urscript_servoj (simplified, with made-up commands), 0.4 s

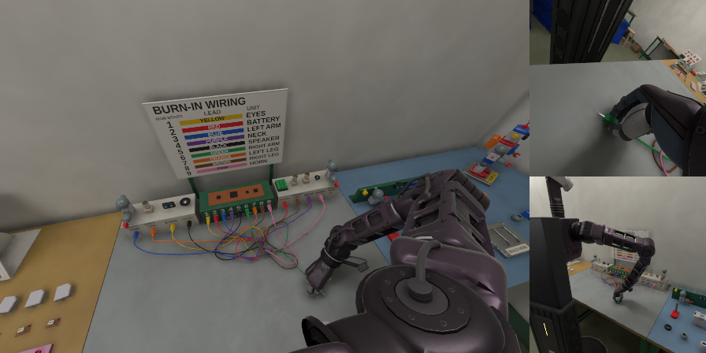R joints 56 72 -124 100 -51 30 66, 196 -275 12, -10 -1 -99, -18 98 0, 7, tips 12 29 104, 20 48 106, 5 49 105, -8 34 53, -18 33 48. Torso joints 751. Base. Head -28 46. Camera 120 -41 713, 61 -33 -72, -47 -88 0
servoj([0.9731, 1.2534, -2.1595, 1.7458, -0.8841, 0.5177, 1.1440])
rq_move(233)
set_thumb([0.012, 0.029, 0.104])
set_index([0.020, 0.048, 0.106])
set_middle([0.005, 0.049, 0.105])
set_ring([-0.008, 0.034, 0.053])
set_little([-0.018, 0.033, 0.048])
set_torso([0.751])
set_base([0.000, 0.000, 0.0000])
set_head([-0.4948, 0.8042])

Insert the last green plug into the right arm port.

servoj([1.1080, 1.3579, -2.2021, 1.8832, -1.0260, 0.5745, 1.2993])
rq_move(255)
set_thumb([0.014, 0.046, 0.098])
set_index([0.018, 0.037, 0.102])
set_middle([0.005, 0.042, 0.102])
set_ring([-0.008, 0.034, 0.050])
set_little([-0.017, 0.033, 0.046])
